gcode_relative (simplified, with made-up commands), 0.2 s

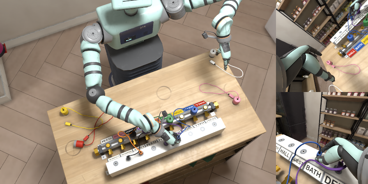R 677 -15 132, -2 61 -79, 100 7 3, 3, tips 13 28 104, 13 50 105, 5 38 53. L 442 309 279, 0 0 -100, -100 0 0, 52, tips 12 5 105, 13 -83 105, 6 -37 62. Base. Camera 970 -275 1572, -38 11 -92, 37 93 -4

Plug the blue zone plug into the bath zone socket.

T1 G91 G1 X-0.2 Y-0.2 Z-3.9 A0.3 B-1.5 C0.0 S0.0
T2 G91 G1 X0.0 Y0.0 Z0.0 A0.0 B0.0 C0.0 S52.4
